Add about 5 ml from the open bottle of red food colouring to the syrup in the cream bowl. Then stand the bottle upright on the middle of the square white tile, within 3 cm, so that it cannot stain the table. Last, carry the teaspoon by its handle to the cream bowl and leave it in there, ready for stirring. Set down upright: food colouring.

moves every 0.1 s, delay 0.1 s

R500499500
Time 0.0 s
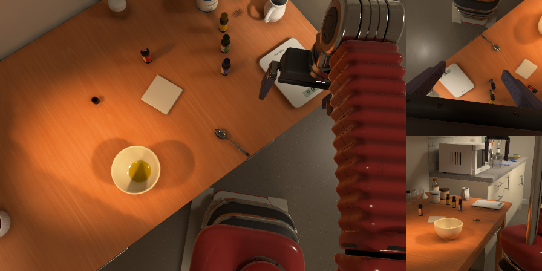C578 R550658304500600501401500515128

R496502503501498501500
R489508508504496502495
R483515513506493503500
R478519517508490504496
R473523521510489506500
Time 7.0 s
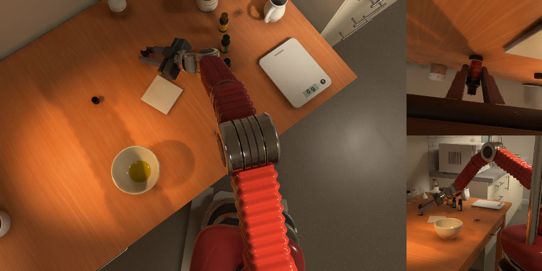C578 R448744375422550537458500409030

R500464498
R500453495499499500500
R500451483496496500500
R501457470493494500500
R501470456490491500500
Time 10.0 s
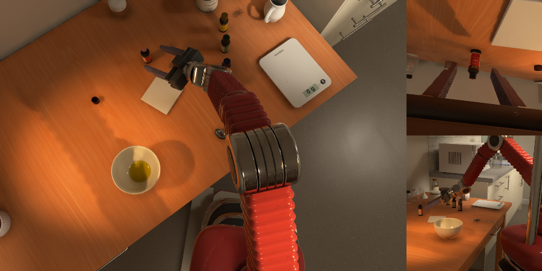C578 R459736368429550550443500418076

hold
R495503503500500500494
R490507506
R485511509
R483511512
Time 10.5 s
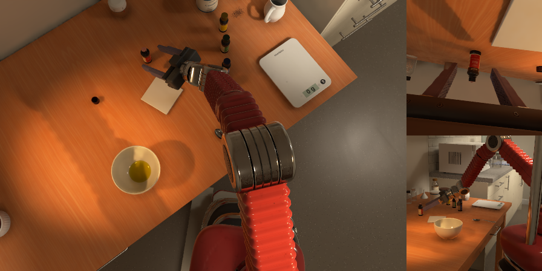C578 R456738370429550550442500418073

R484511511500500501494
R486509509
R490506507500500500494
R493504505
R496501503501500500494
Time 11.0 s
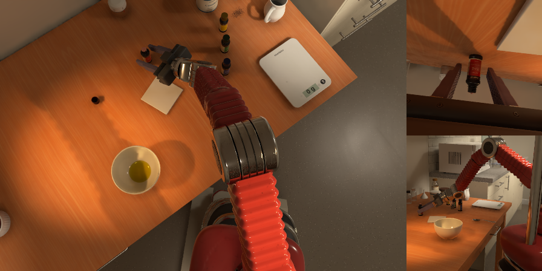C578 R449744375429550549443500418058

hold
R500498500500500500494
hold
R500499500500500500494
hold
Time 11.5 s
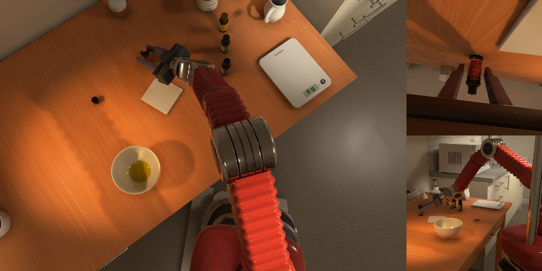C578 R448744375429550549443500418042

R500499499500500500494
hold
R500498500500500500494
hold
R500499500500500500494
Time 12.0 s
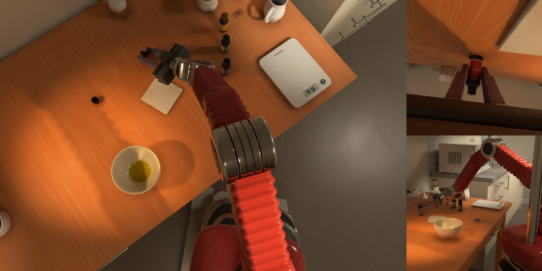C578 R448744375429550549443500418031

R500499499
hold
hold
hold
R500489499
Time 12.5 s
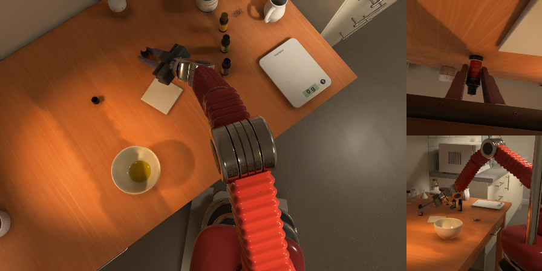C578 R448745375429550549443500418030

R500479497
R500469489497499501500
R500464478495497501500
R500467465492494502500
R499475454490493503500
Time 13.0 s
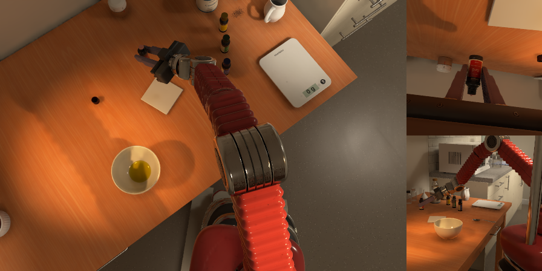C578 R448731369427551545445495417030

R499484447488492504500
R499490444488491504500
R500493443488490504500
R500493443487491503500
R500493443487491503500
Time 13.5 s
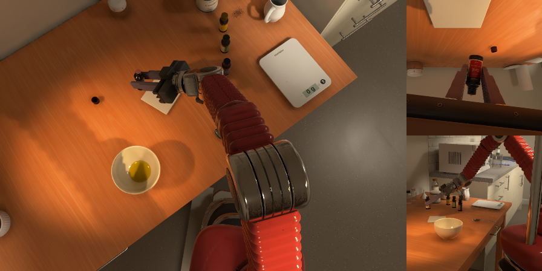C578 R448725340418553523458474413030

R500492442487491504500
R500492442487491504500
R500492443487490504500
R500492443487490504500
R501491443487491504500
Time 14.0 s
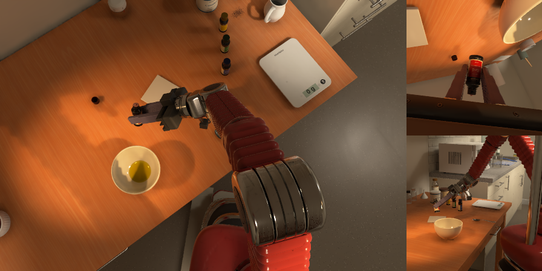C578 R447721310413550498474452416030

R501491443487491504500
R501491443488491504500
R501491443488491504500
R501491444487491504500
R501492449488491503500
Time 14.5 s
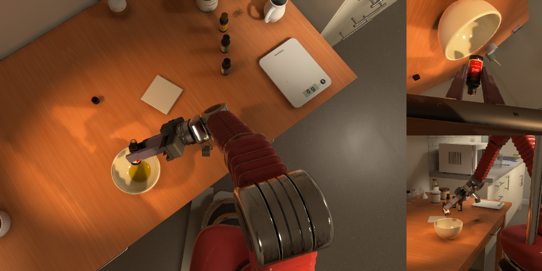C578 R447717279412540475490433427030

R501492456490492503500
R501493465492494503500
R501495475494496502500
R500497487
hold
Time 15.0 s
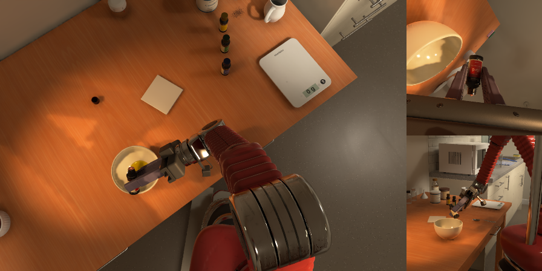C578 R448714260414532460501422437030

R500499499
hold
R500499500499500500500
R499499499497501500500
R499499497494502499500
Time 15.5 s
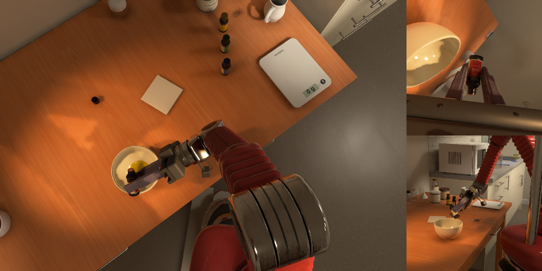C578 R447714260414531460501422438030

R499499495489503497500
R498499493485504496500
R498498492483504496500
R498498493482504496500
R498499493482505496500
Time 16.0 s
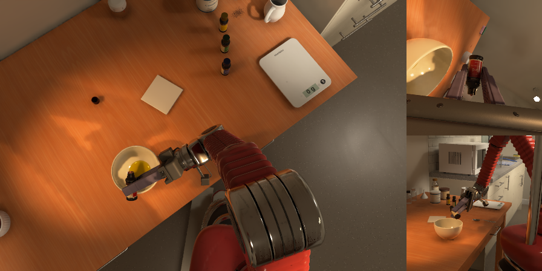C578 R447714257413526458492409459030

R497499493482505496500
R497498493482504495500
R498498493482503495500
R498498494482503496500
R497499494482503496500
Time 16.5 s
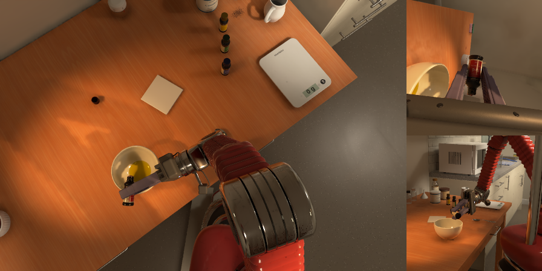C578 R445714253411519458483402493030

R497499495482503496500
R497498496482503495500
R497498497482502495500
R497498498482502496500
R497498501482502496500
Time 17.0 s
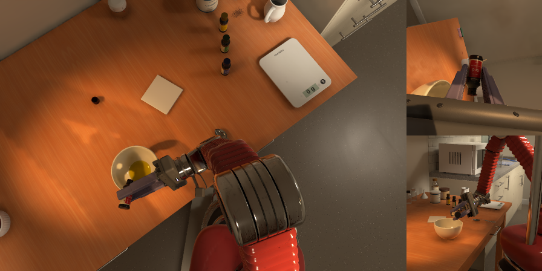C578 R443713251410511457475407528030

R497498503482502495500
R497499505481501495500
R497499506481501496500
R498498507482501496500
R498498507482501495500
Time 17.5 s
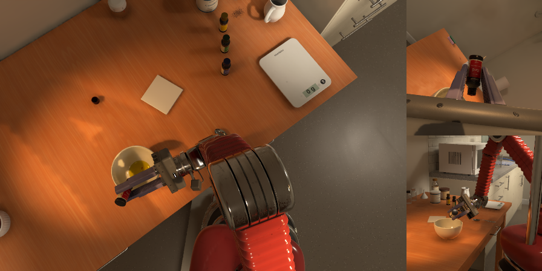C578 R442713254410503457469425559030

R497498508482500495500
R497498510482500496500
R498498511482500496500
R498498511482500495500
R497497511482499496500
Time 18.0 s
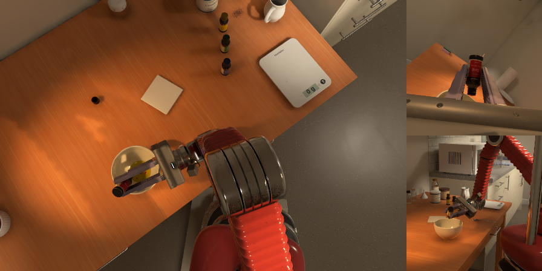C578 R441713259410496457464452580030

R497498510484500496500
R498498507488500497500
R499498505493500498500
R500499503496500499500
hold
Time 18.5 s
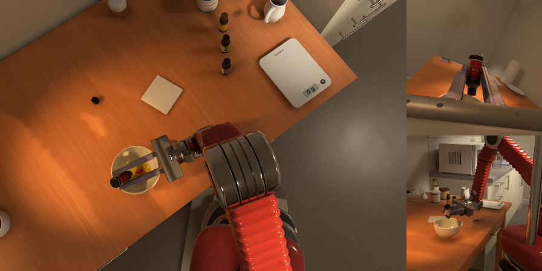C578 R440712263410491458462474589030

hold
hold
hold
hold
hold
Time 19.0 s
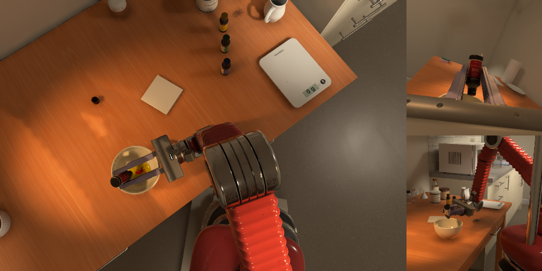C578 R440712263410491458462475589030

hold
hold
hold
hold
hold
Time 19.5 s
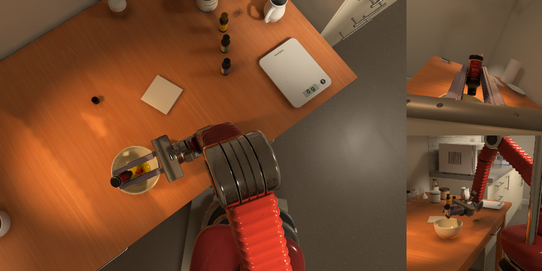C578 R440712263410491458462474589030

hold
hold
hold
hold
hold
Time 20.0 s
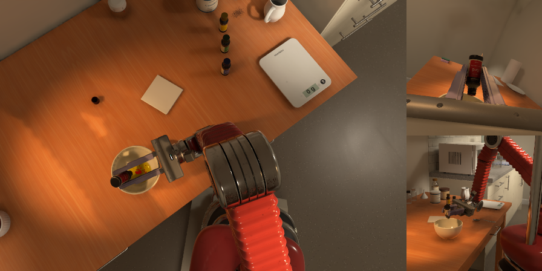C578 R440712263410491458462474589030

hold
hold
hold
hold
hold
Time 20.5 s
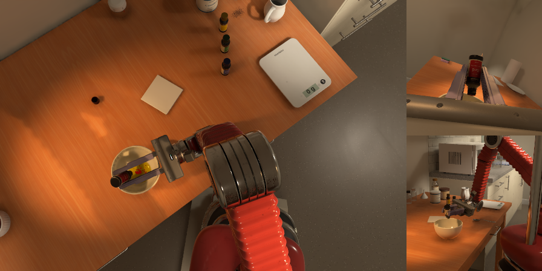C578 R440712263410491458462474589030

hold
hold
hold
hold
hold
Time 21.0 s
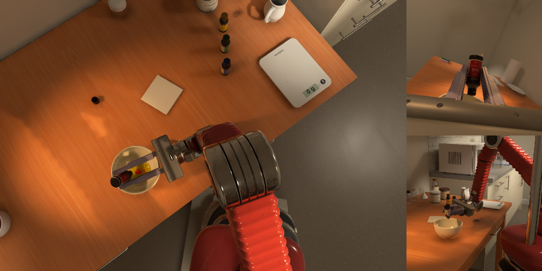C578 R440712263410491458462474589030

hold
hold
hold
hold
hold
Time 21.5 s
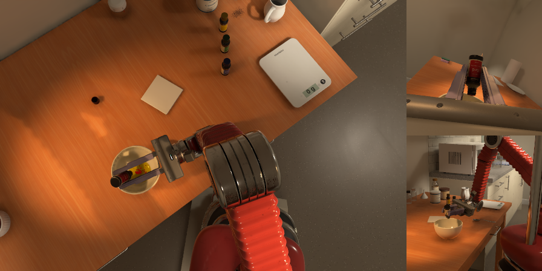C578 R440712263410491458462474589030

hold
hold
hold
hold
hold
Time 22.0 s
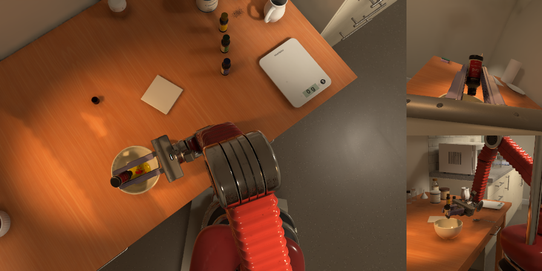C578 R440712263410491458462474589030

hold
hold
hold
hold
hold
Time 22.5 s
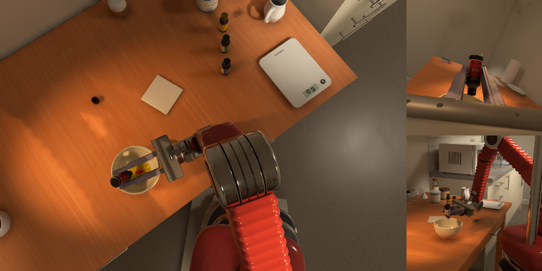C578 R440712263410491458462474589030

hold
hold
hold
hold
hold
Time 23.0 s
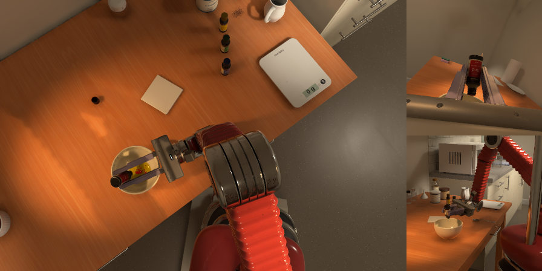C578 R440712263410491458462474589030

hold
hold
hold
hold
hold
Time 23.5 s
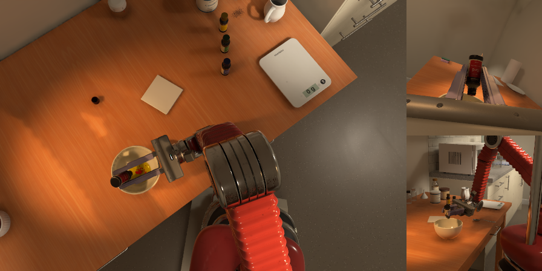C578 R440712263410491458462474589030

hold
hold
hold
hold
hold
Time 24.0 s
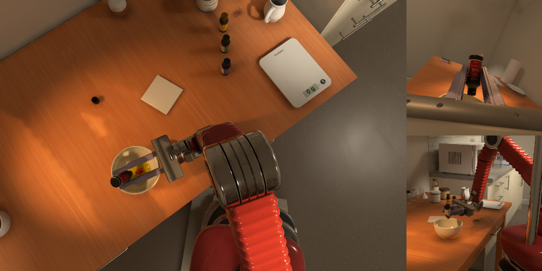C578 R440712263410491458462474589030

hold
hold
hold
hold
hold
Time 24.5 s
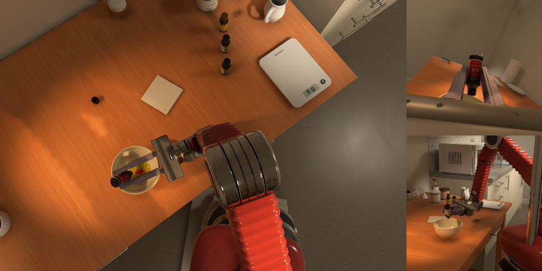C578 R440712263410491458462474589030

hold
hold
hold
hold
hold
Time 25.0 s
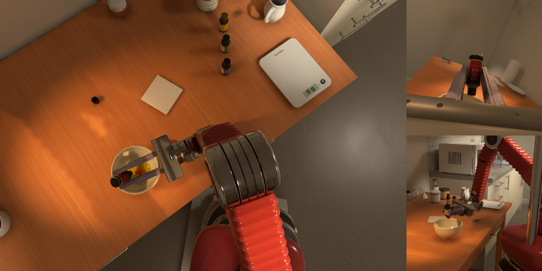C578 R440712263410491458462474589030

hold
hold
hold
hold
hold
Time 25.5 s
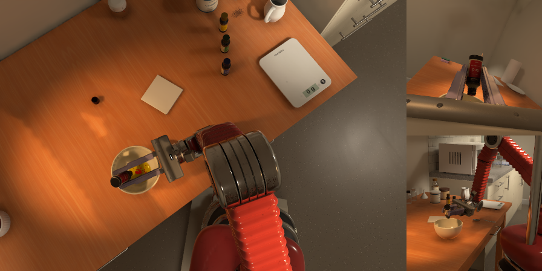C578 R440712263410491458462474589030

hold
hold
hold
hold
hold
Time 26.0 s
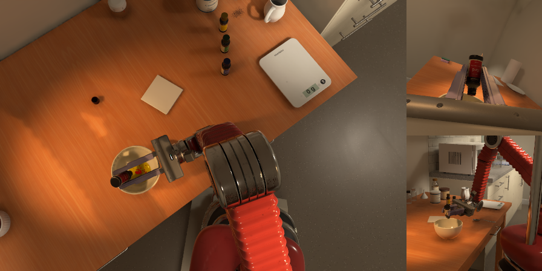C578 R440712263410491458462474589030

hold
hold
hold
hold
hold
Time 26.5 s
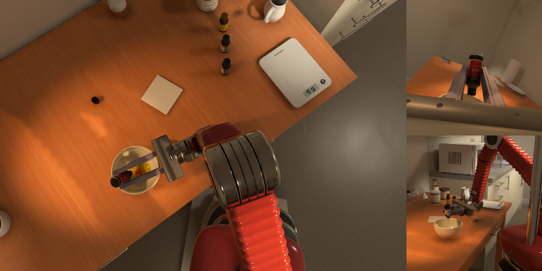C578 R440712263410491458462474589030

hold
hold
hold
hold
hold
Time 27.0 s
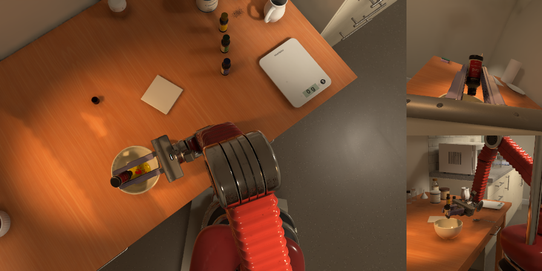C578 R440712263410491458462474589030

hold
hold
hold
hold
hold
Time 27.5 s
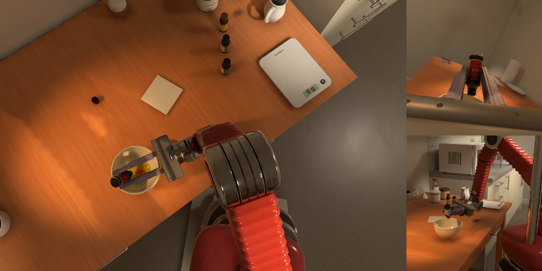C578 R440712263410491458462474589030

hold
hold
hold
hold
hold
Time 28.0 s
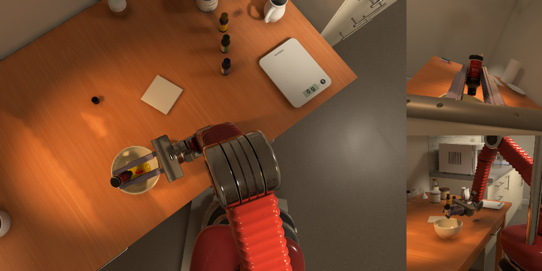C578 R440712263410491458462474589030

hold
hold
hold
hold
hold
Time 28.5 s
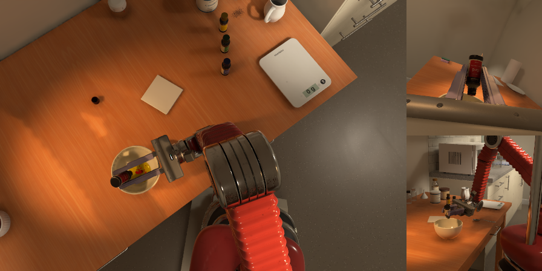C578 R440712263410491458462474589030

hold
hold
hold
hold
hold
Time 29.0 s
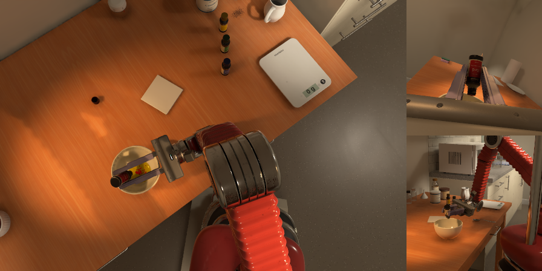C578 R440712263410491458462474589030

hold
hold
hold
hold
hold
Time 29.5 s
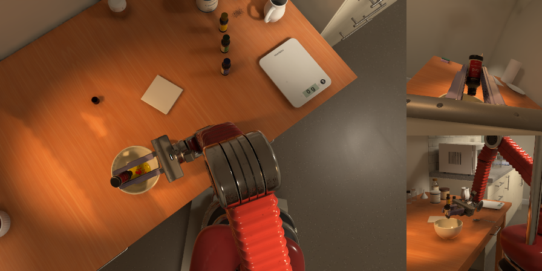C578 R440712263410491458462474589030

hold
hold
hold
hold
hold
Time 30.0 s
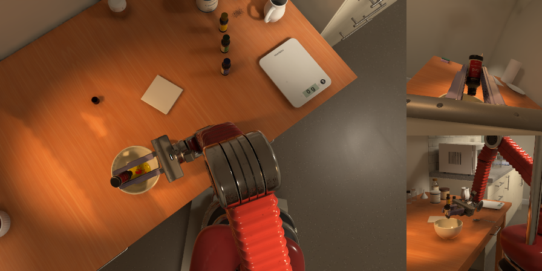C578 R440712263410491458462474589030

hold
hold
hold
hold
hold
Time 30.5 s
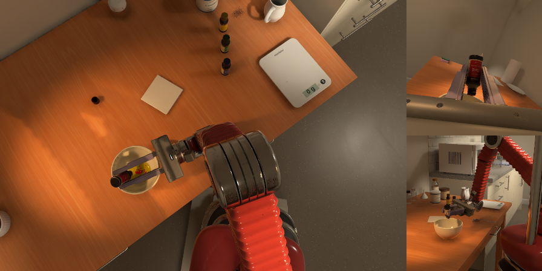C578 R440712263410491458462474589030

hold
hold
hold
hold
hold
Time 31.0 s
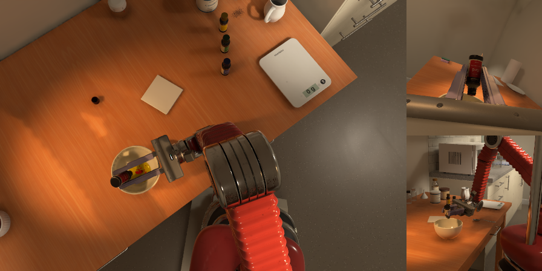C578 R440712263410491458462474589030

hold
hold
hold
hold
hold
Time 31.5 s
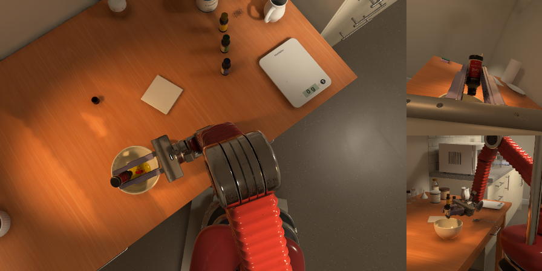C578 R440712263410491458462474589030

hold
hold
hold
hold
hold
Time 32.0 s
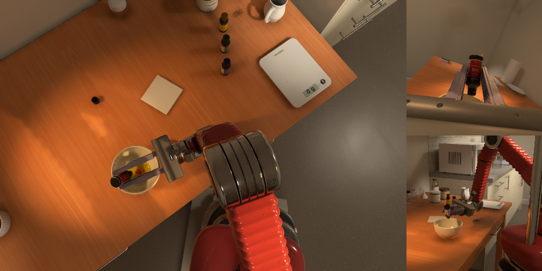C578 R440712263410491458462474589030

hold
hold
hold
hold
hold
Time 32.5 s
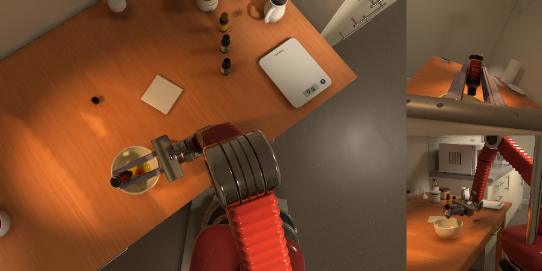C578 R440712263410491458462474589030

hold
hold
hold
hold
hold
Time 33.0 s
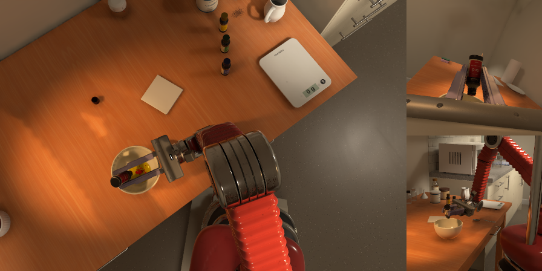C578 R440712263410491458462474589030

hold
hold
hold
hold
hold
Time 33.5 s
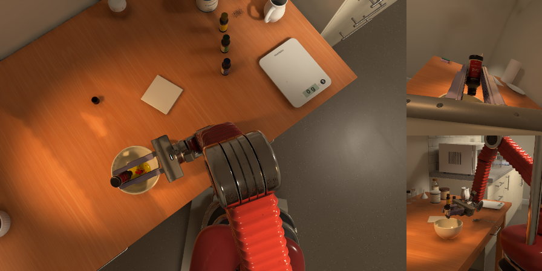C578 R440712263410491458462474589030

hold
hold
hold
hold
hold
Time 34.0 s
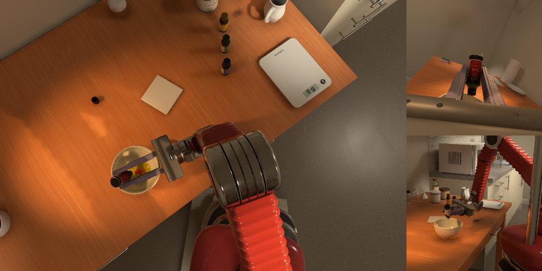C578 R440712263410491458462474589030

hold
hold
hold
hold
hold
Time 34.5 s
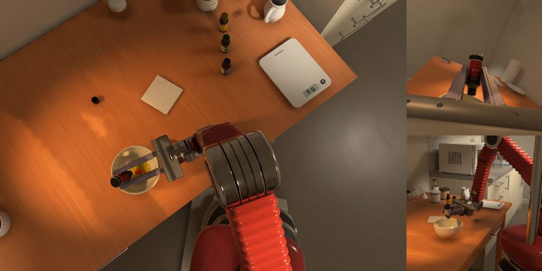C578 R440712263410491458462474589030

hold
hold
hold
hold
hold
